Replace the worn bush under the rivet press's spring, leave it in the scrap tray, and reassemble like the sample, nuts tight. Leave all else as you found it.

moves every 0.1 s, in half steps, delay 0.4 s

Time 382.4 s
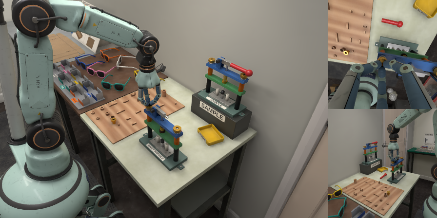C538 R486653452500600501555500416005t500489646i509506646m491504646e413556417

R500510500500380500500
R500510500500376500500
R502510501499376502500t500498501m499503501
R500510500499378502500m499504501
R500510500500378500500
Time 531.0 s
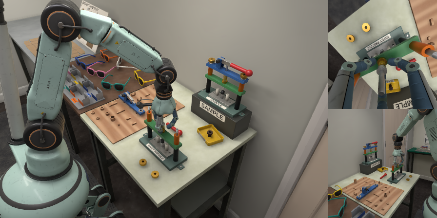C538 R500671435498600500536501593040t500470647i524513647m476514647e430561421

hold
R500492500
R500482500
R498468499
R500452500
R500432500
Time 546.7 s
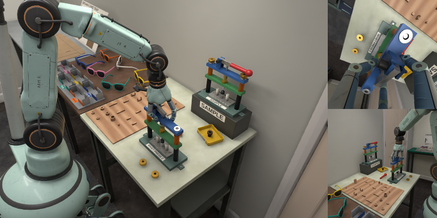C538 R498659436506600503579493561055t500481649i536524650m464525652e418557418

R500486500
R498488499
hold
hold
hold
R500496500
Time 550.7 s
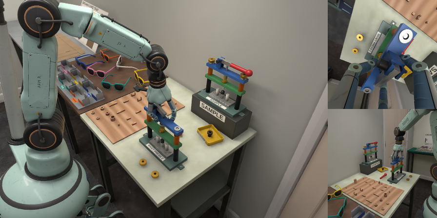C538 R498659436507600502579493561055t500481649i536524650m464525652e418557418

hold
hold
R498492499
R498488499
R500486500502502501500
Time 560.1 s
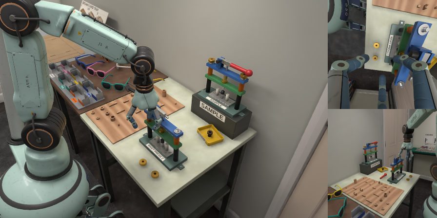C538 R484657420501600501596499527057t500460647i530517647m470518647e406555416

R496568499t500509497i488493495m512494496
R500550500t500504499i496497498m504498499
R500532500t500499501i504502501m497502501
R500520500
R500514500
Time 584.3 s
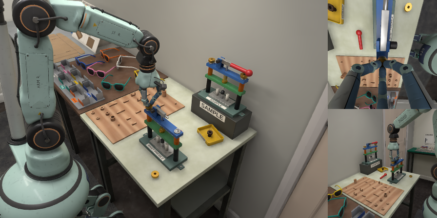C538 R486653452500600501402500481006t500489647i509506646m490506647e414556417

R500512500501622503500i500500501
R500512500502624501500m499498501
R500512500500620500500
R499512502499622502500
R500512500501624503500i499500501
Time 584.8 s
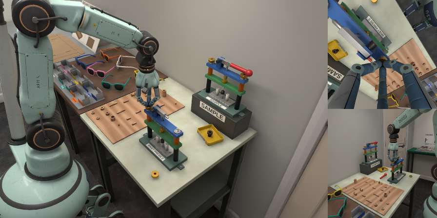C538 R486653452501600501424500565006t500489646i510506646m491506646e413556417

R500512500502620501500m498499500
R500512500502622501500i499501500
R500512500500624500500m498500500
R500512500499624502500m500501500
R500512500502622501500
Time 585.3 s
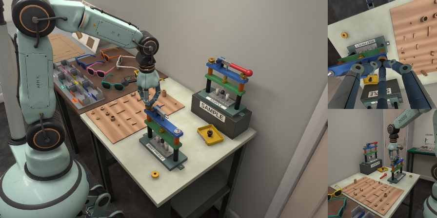C538 R486653452501600501524499597006t500489647i510505647m491505647e413556417

R500512500502624501500i500501501
R499512502500624500500m501502501
R499512502500626500500
R500512500500624500500t500499501
R500512500502624501500
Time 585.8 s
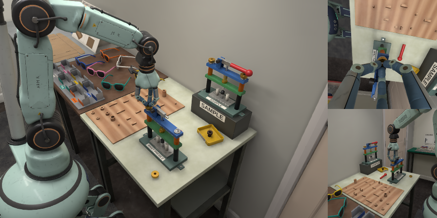C538 R486653452501600501598499521006t500489646i510505646m490505646e413556417

R500512500502624501500
R500512500500622500500t500498501i500502500
R502512501499622502500
R502512501502622501500m500502500
R502512501500624500500i501502501
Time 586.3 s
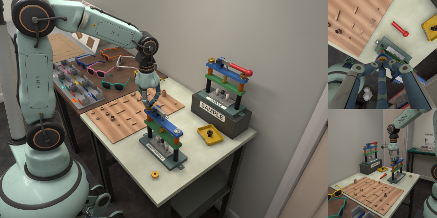C538 R486654452501600501552500415005t500490647i509505647m490505647e413556417

R500512500500622500500t500497501i501502501
R500510500500614500500m500501501
R500502500500574500500
R500492500
R500492500
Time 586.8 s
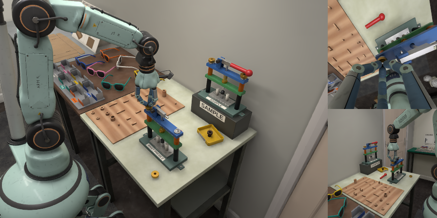C538 R486654452501600500446501416005t500490646i509506646m491506646e414556417

Rt500501500i500499500m500499500
hold
hold
R500500500500452500500
R500500500499402502500
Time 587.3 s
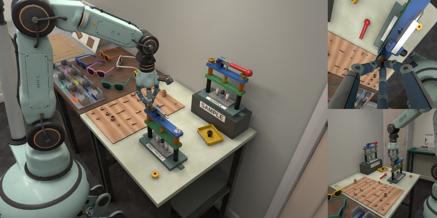C538 R485653452501600500422501437008t500488647i510507647m490506647e413556417

R500500500499382502500
R502500501500380500500
R500500500500382500500
R500500500500380500500
R500500500500380500500
R500500500500382500500
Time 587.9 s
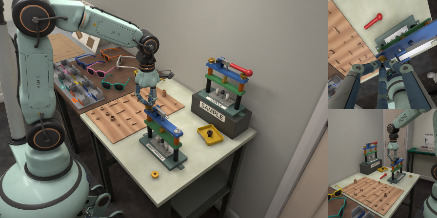C538 R486653452500600500480500402007t500488647i510506647m490506647e413556417

R500500500498382499500
R500500500498380499500
R500500500499378502500
R500500500499378502500
R500500500500380500500
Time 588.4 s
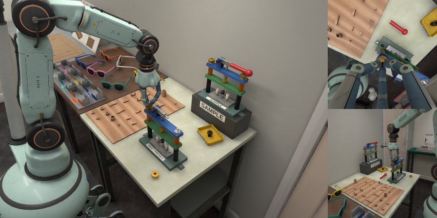C538 R486653452501600500572499430007t500488647i510506647m490506647e413556417

R500500500500382500500
R500500500498382499500
R500500500498380499500
R500500500499378502500
R501500498499382502500
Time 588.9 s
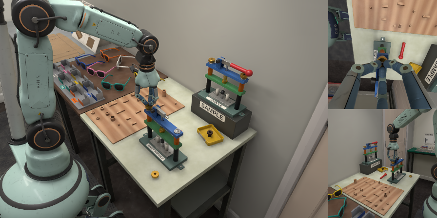C538 R486652452501600500590499544007t500488647i510506647m490506647e413556417

R500500500498380499500
R500500500498380499500
R500500500500380500500
R500500500500380500500
R500500500500380500500
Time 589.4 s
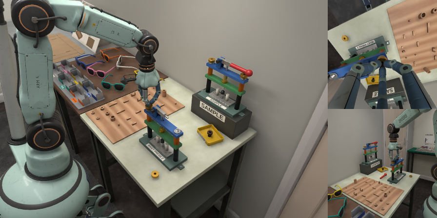C538 R486652452501600500510499599007t500488647i510506647m490506647e413556417

R500500500498380499500
R500500500498382499500
R500502500500390500500
R500510500500430500500
R501518498500480500500
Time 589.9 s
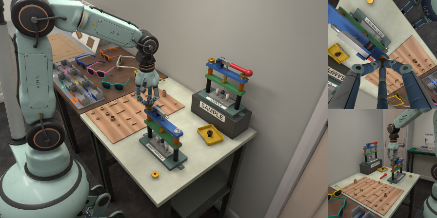C538 R486652452501600501415500552007t500488647i510506647m490506647e413556417

R501514498500546500500
R501512498499596502500
R501512498499616502500
R498512499500624500500i500499500
R498512499500622500500m500499500
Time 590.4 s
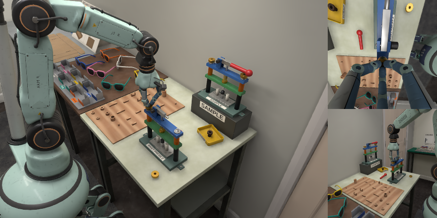C538 R486654452501600501401501486007t500489647i510506647m490506647e413556417

R500512500502622501500
R500512500502624501500t500501500
R500512500502624501500
R500512500501624503500
R500512500501624503500t500501499i499499500
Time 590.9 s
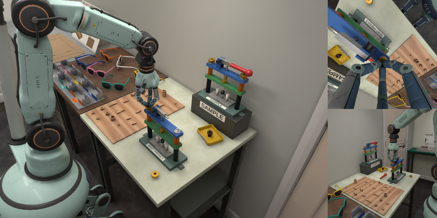C538 R486654452502600501431501572007t500488647i510506647m491506647e413556417

R499512502500622500500
R499512502500624500500
R500512500502624501500m499501500
R500510500502622501500t500499501i500502501
R500510500500622500500m499501501
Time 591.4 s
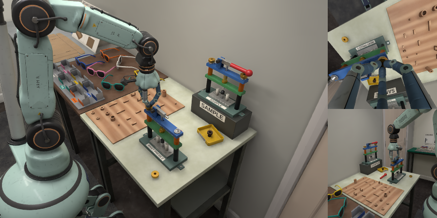C538 R486654452501600500535499594006t500489647i510506647m491505647e413556417

R500510500500622500500i500503501m499501501
R500510500500620500500
R500510500500622500500t500498501i500503501
R500510500502624501500i500504501
R500510500502624501500
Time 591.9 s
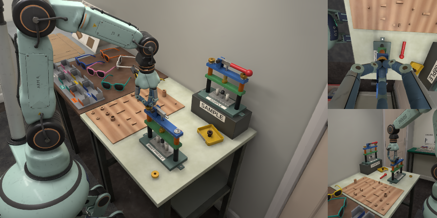C538 R486654452501600500600499509004t500490646i509504646m491505646e414556417

R500510500500622500500t500497502i501504502
R500510500500620500500m498501502
R500510500500622500500i501504502
R500512500500624500500t500496502i501505502
R500512500500622500500
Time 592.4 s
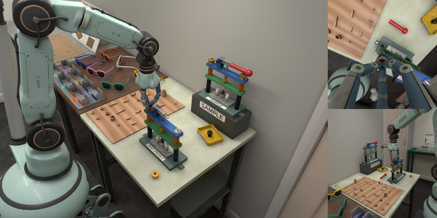C538 R486654452501600500551500414004t500490646i509504646m491505646e414556417

R500510500500616500500i502505502
R500502500500574500500t500495502
R500494500500528500500
R500492500
Rt500501499i501499499m500500499
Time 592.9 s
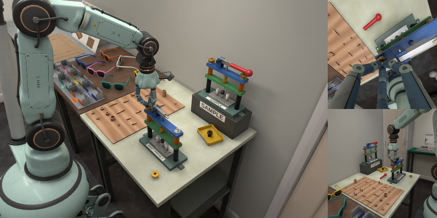C538 R486654452501600500446501416004t500490646i509505646m491506646e414556417

Rt500503499i500497499
Rt500503499i499497499m501499499
R500500500500492500500
R500500500500452500500
R500500500500406500500
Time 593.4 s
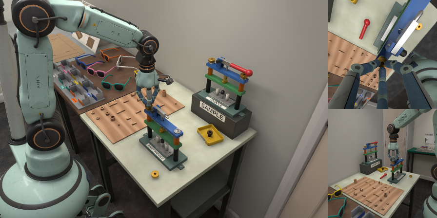C538 R486653452501600500422501437010t500487647i510508647m490506647e413556417

R500500500499386502500
R500500500499382502500
R502502501500380500500
R500500500500380500500
R500500500500380500500
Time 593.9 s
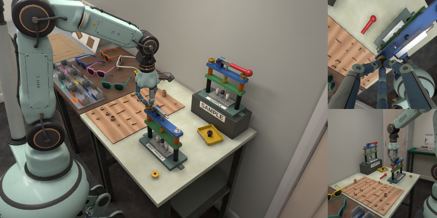C538 R486653452501600500449501414006t500489647i510506647m490505647e413556417

R500500500500382500500
R500500500500380500500
R500500500500380500500
R500500500499382502500
R500500500497382501500
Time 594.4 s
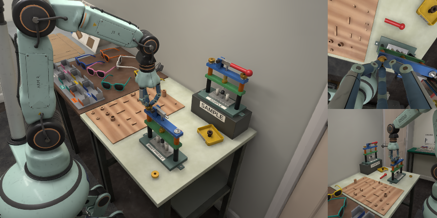C538 R486653452501600500555500416006t500489647i510506647m490505647e413556417

R500500500500380500500
R500500500500382500500
R501500498500378500500
R500500500500380500500
R500500500500382500500
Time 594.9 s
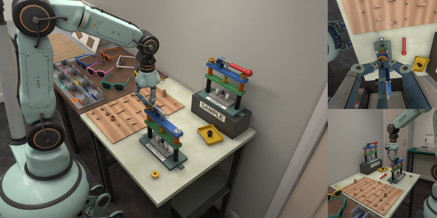C538 R486653452501600499597499523006t500489647i510506647m490505647e413556417

R500500500498380499500
R500500500498380499500
R500500500497382501500
R500500500499382502500
R500500500500380500500
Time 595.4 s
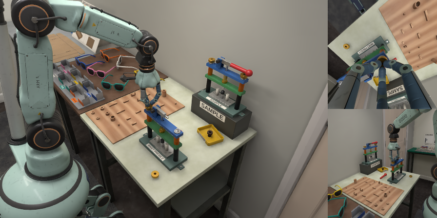C538 R486653452501600501532499595006t500489647i510506647m490505647e413556417

R500500500500378500500
R500500500500380500500
R500500500500382500500
R500502500500388500500
R500510500500428500500
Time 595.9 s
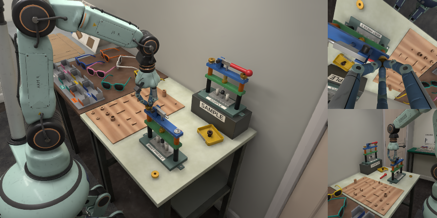C538 R486653452501600500429500571006t500489647i510506647m490505647e413556417

R500518500500482500500
R500514500500546500500
R498512499500596500500
R498512499500616500500
R498512499500620500500
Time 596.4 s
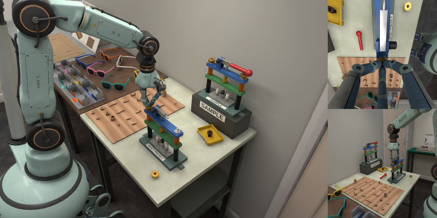C538 R486654452501600501402501481006t500489647i509506647m490505647e414556417

R500512500502624501500
R500512500502624501500m500501500
R500512500501624503500t500499500
R499512502499624502500
R500512500500624500500
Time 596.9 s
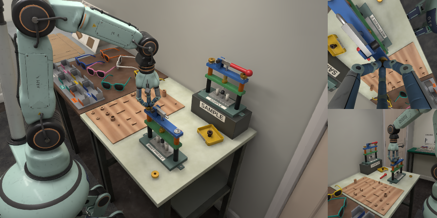C538 R486654452502600500417501555006t500489647i509506646m490505646e413556417

R500512500500620500500i500500501
R500512500502624501500m499500501
R500512500502624501500
R500512500500622500500i501500501
R500512500500624500500t500500501
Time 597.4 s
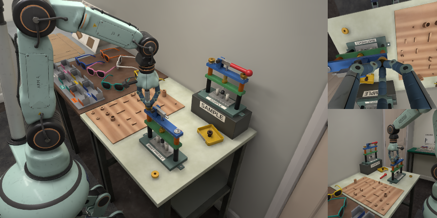C538 R486654452502600500524500597006t500489646i510505646m491506646e414556417

R500512500500624500500
R500512500500620500500i501501501
R500512500500622500500
R501514498500622500500
R501514498500624500500
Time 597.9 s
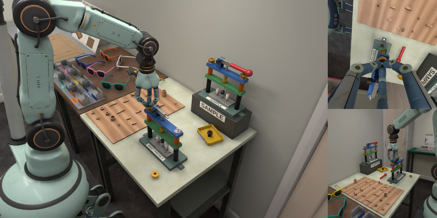C538 R486654452501600500598499520006t500489646i510505646m491506646e414556417

R501514498500622500500
R501514498500620500500
R501514498500622500500
R501514498500624500500m498499501
R501514498500624500500
